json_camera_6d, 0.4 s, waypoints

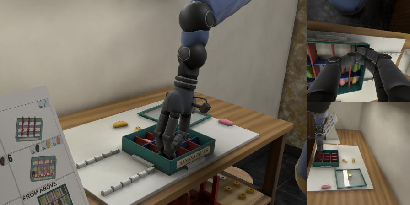R 43 131 1023, -22 97 14, -62 -2 -78, 0, tips 0 -3 173, 15 4 176, -15 4 176. Base. Camera 533, 5 -94 -34
{"arm": {"position": [0.043, 0.131, 1.023], "rotation": [0.751, 0.259, -0.608, -0.624, -0.023, -0.781], "gripper": 0.000, "thumb": [0.000, -0.003, 0.173], "index": [0.015, 0.004, 0.176], "middle": [-0.015, 0.004, 0.176]}, "base": [0.000, 0.000, 0.000]}

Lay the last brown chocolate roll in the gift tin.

{"arm": {"position": [0.043, 0.142, 1.026], "rotation": [0.750, 0.263, -0.607, -0.624, -0.025, -0.781], "gripper": 0.000, "thumb": [0.000, 0.003, 0.170], "index": [0.015, -0.001, 0.174], "middle": [-0.015, -0.002, 0.174]}, "base": [0.000, 0.000, 0.000]}
